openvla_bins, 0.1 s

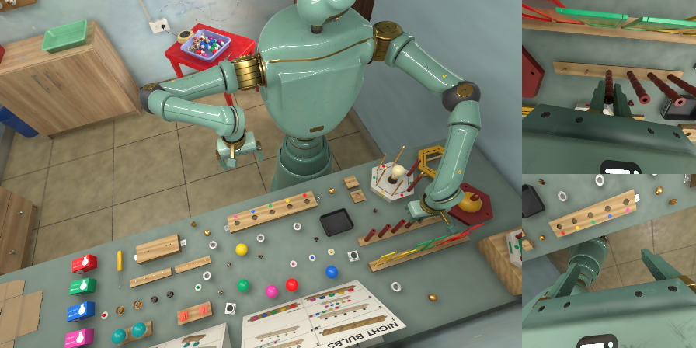R -61 -38 885, 12 49 86, -97 23 0, 110. L 542 157 934, 11 50 86, -99 17 3, 15. Base. Camera 1042, -11 -50 -86

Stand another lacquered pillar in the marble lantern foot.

128 128 128 128 128 128 255 126 118 118 128 128 128 0 128 128 128
